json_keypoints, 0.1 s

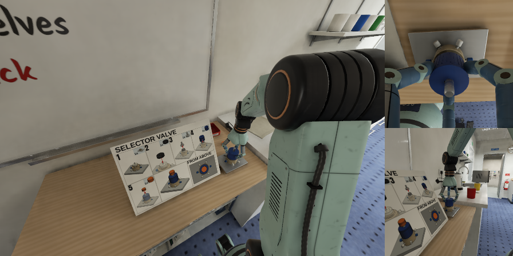R 327 -247 86, 0 0 -100, -60 -80 0, 46, tips 0 -31 146, 27 16 146, -27 15 146. Base. Camera 49 167 609, 67 -39 -63, -50 -86 0
{"arm": {"points": [327.7, -247.5, 206.1, 346.9, -220.3, 86.1, 307.3, -273.4, 86.0], "thumb": [0.0, -30.9, 145.7], "index": [27.3, 15.5, 145.6], "middle": [-27.0, 15.4, 145.8]}, "base": [0.0, 0.0, 0.000]}

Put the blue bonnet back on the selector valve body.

{"arm": {"points": [327.2, -248.2, 205.1, 350.0, -236.6, 85.0, 303.3, -259.0, 85.2], "thumb": [0.0, -3.6, 133.5], "index": [-6.4, -3.8, 125.5], "middle": [5.6, -5.1, 126.7]}, "base": [0.0, -0.1, 0.000]}
